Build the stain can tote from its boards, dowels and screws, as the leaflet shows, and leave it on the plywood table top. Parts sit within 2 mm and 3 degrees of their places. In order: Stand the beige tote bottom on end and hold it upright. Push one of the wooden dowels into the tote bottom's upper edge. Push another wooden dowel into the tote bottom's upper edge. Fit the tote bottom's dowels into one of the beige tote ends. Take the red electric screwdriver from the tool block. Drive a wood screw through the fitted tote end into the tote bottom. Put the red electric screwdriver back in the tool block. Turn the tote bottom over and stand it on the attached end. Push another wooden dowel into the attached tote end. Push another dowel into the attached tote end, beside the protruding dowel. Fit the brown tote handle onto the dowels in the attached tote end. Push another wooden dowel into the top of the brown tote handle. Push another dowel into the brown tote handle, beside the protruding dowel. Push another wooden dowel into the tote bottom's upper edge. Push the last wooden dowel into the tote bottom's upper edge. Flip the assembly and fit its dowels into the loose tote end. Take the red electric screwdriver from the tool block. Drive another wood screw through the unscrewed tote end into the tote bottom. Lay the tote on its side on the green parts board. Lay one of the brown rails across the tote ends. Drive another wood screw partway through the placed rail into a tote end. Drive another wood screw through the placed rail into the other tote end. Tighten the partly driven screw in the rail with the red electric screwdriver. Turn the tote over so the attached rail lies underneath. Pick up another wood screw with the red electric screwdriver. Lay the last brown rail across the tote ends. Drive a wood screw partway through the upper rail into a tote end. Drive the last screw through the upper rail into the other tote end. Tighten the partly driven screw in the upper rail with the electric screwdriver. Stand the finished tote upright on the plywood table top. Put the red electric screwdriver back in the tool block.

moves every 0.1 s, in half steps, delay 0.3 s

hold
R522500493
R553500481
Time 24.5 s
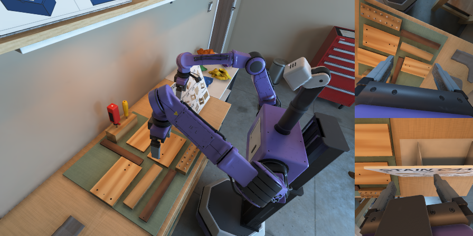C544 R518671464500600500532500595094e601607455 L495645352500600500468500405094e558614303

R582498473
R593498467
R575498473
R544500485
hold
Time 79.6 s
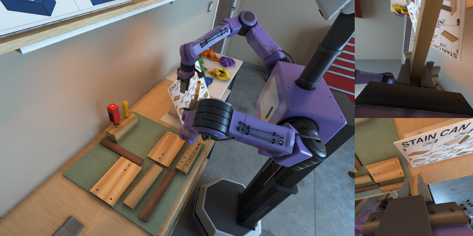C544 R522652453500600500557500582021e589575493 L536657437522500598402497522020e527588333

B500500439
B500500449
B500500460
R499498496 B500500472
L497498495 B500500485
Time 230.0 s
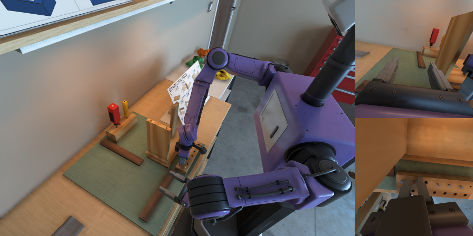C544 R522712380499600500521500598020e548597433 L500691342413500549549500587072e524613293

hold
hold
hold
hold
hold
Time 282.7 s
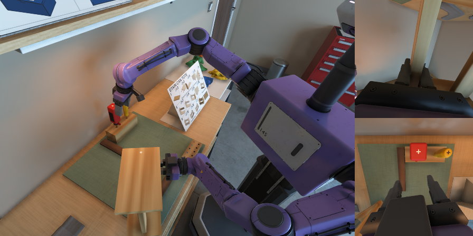C544 R443660416481598509534498594064e526585447 L479668342400502490510498400020e566627280

hold
hold
hold
hold
hold
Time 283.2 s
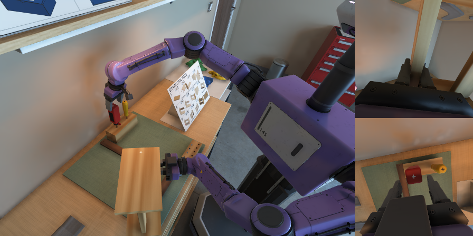C544 R433661423478597513548500588064e523586442 L479668342400502490509498400020e565627280

hold
R502498500
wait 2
R495522505
R490544510
R485564511
R485568511
R486568509
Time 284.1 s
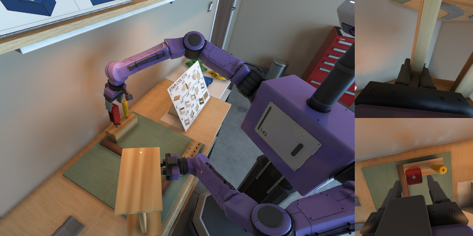C544 R433663424477597513548499588064e523587442 L479668342400502490510498400020e565627280

R488562508e485542486
R493542505e490532492
Re496518499
hold
hold
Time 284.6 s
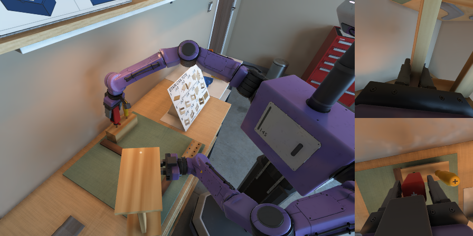C544 R429678426478597513548499588064e518594438 L479668342400502490510498400020e565627280

R502498500
hold
hold
R502498500500500500460
R502498500500500500460
R504498501500500500460
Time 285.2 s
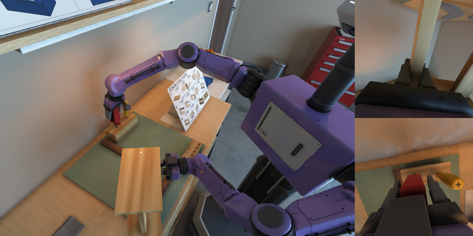C544 R429679426477597513548500588064e518596437 L479668342400502490510498400020e566627280

R504498501500500500490
R504498501500500500490
R502498500500500500490
hold
hold
hold
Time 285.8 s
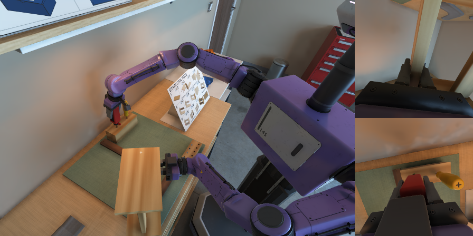C544 R429680426477597513548500588046e518596438 L479668342400502490510498400020e566627280

hold
R502468500
R502440500
R502412500
R504404499
R504402499
R504412499
R502440498
